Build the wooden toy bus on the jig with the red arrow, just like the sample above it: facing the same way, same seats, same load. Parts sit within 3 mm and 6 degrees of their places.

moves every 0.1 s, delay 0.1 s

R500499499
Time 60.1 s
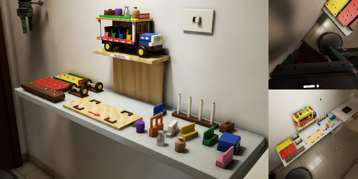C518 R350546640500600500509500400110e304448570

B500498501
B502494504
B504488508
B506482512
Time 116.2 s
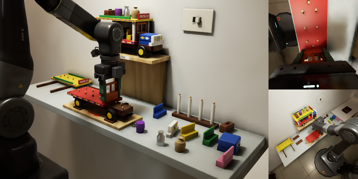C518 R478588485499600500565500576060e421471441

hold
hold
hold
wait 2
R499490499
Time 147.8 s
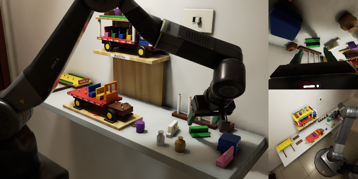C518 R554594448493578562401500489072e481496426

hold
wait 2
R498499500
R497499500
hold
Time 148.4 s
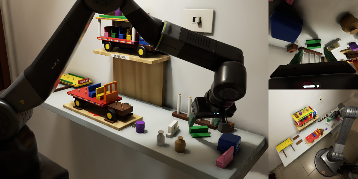C518 R554595448493578562401500489072e481497426

hold
hold
R498507501499500500500
R498515501
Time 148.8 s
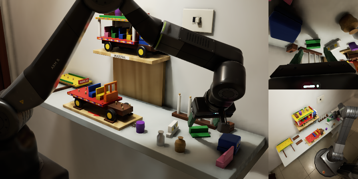C518 R554595448493578562401500489072e481496426

R499519501499500500500
R499517500
R498511500
hold
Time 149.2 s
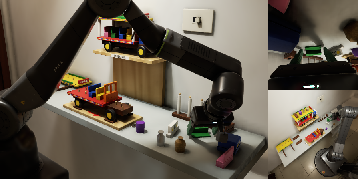C518 R553603449493579561401499489072e484500426

hold
R499498500500500499460
R499499500500500499460
R499499500500500500460
hold
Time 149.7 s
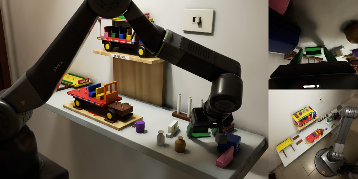C518 R553603448493579561401500489072e484499426

R499499500500500500490
R499499500500500500490
R499499500500500500490
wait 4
R499490500
R499480500
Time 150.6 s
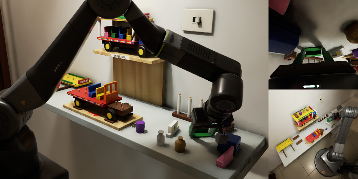C518 R553603448493579561401500489059e484499426

R498474500500499499500
R495473502500497498500
R488473506501489494500
R479475512502481490500
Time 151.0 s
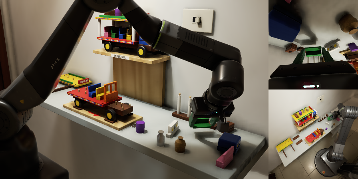C518 R552592449493579561401502485059e478494427

R472478516503475486500
R468479518504471484500
R467479519504469483500
R467480518505469483500
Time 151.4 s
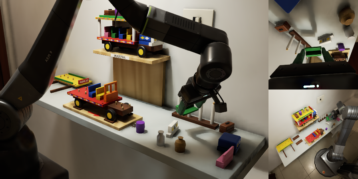C518 R542584455487578561414521454059e470488429

R466481518506469484500
R467481519507469484500
R467481519508469484500
R467481519509469484500
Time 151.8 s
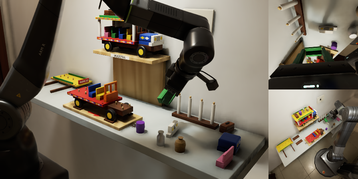C518 R526574464477577559459547422059e457480433

R466482519509470484500
R466482519510470484500
R466483519511470484500
R467483519512470484500
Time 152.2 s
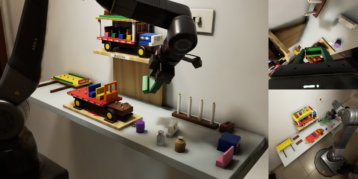C518 R513568472470576558503562421059e449477435

R467484519513470484500
R466485519513470484500
R466486519514470484500
R466486519515471484500
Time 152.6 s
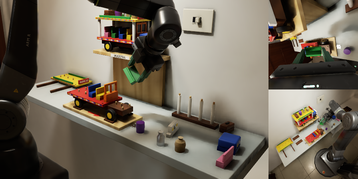C518 R498561480462573557551568447059e438474435

R466488519516471484500
R466489519516471484500
R467491519517472485500
R467493519518472485500
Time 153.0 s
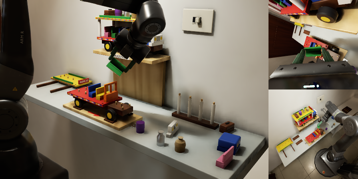C518 R483556488454570555581558493059e429471435

R468495518518473486500
R469498517518475487500
R470502516518477487500
R472507516517478488500
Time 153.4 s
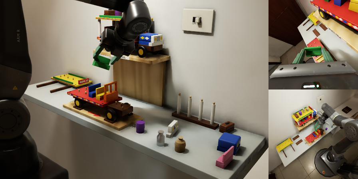C518 R469554496447566553584535541059e423471435

R476513514515481489500
R480519512514484491500
R484525509511488493500
R489529506507492495500
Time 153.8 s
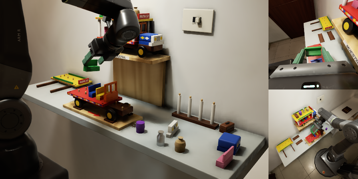C518 R457561503441562552570506572059e424471438

R494525503504496498500
R498520500
R499511499500500499500
hold
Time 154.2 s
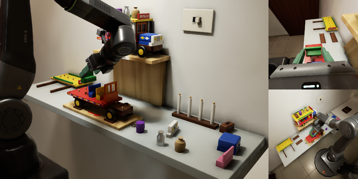C518 R455571505440561552566500575059e429472441

hold
hold
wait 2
R500500500
R501500500
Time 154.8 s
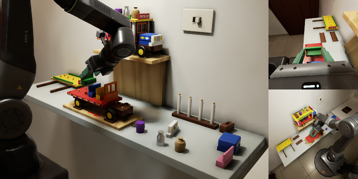C518 R455571504440561552566500575059e429472441

hold
R500500499
hold
hold
R499507500
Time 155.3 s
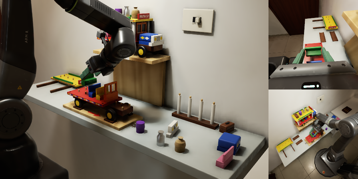C518 R456572504440561552566500575059e429472441

R498513500
R499515500
R499513500
R499509500
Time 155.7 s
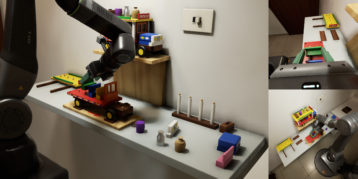C518 R455578505440561552566500575059e433473444

R499506500
R500504500
R500503500
hold
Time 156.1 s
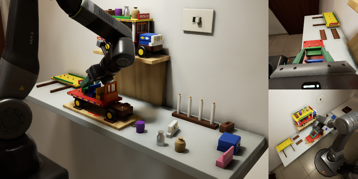C518 R455580505440561552566500575059e434474445

hold
hold
R499502499
R499504499500499500515
R500503500500499500510
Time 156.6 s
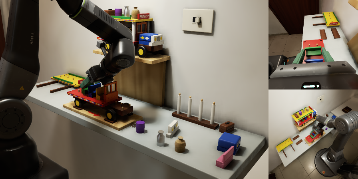C518 R455581504440561552565500576059e435474446

hold
hold
R499500499
hold
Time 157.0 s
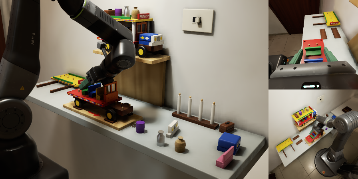C518 R455581505440561551565500576071e435474446

hold
hold
R500489500
R501477499500500499500
R507465494499500497500
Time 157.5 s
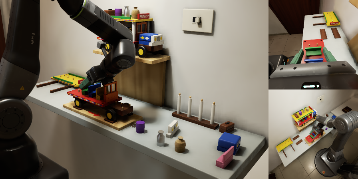C518 R455580505440561551565500576069e434474445

R515459489497499495497
R527466481495499492500
R537479474493498489500
R544494470491497488500
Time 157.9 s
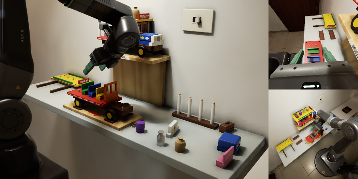C518 R462564500445568548564498577066e425471438

R547507468491497487500
R549515467491497486500
R548519467490497486500
R547521468490497486500
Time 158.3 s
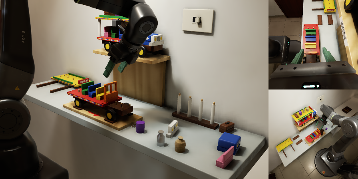C518 R486566484460585535560496580066e432472439

R547523468490497486500
R547525468490496486500
R547526468490496486500
R546526468489497487500
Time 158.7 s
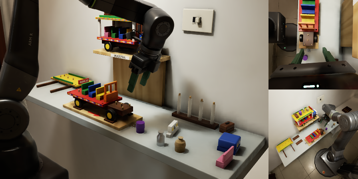C518 R504575472475594522556496583066e439474440

R545526468489497487500
R543527471490496487500
R537526474491496489500
R525522482494498492500
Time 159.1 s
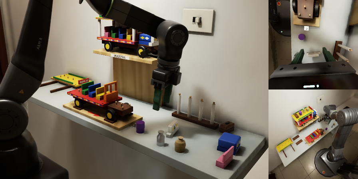C518 R526587457494600505550499586066e453480443

R514518490497499495500
R505511496
hold
hold
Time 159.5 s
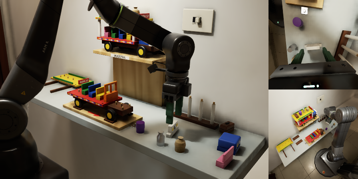C518 R532594453499600501549500587066e457482444

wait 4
R498499500
hold
hold
hold
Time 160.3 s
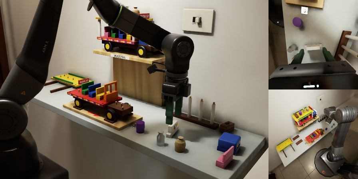C518 R532594453500600501549500587066e457482444

R498508500
R497516501499500500500
R498519501
R499517500
